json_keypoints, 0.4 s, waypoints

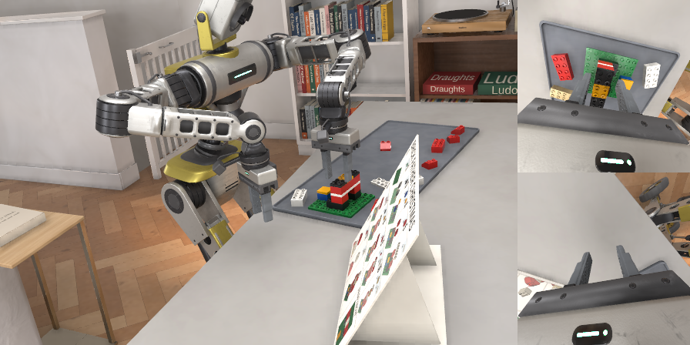R 371 -285 84, 0 0 -100, -92 40 0, 46. L 444 -66 102, 0 0 -100, -100 -2 0, 46. Base. Camera 1234 -1235 717, -62 69 -38, 77 62 -13
{"right": {"points": [371.0, -284.9, 204.4, 401.4, -298.3, 84.5, 341.2, -272.0, 84.3]}, "left": {"points": [443.9, -65.9, 222.0, 411.1, -67.0, 102.0, 476.8, -65.3, 102.0]}, "base": [0.0, 0.0, 0.000]}

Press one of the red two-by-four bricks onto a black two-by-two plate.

{"right": {"points": [400.5, -242.1, 240.2, 432.4, -251.4, 120.3, 369.4, -232.7, 120.1]}, "left": {"points": [452.3, 3.6, 235.2, 419.8, 1.5, 115.1, 485.4, 5.4, 115.2]}}
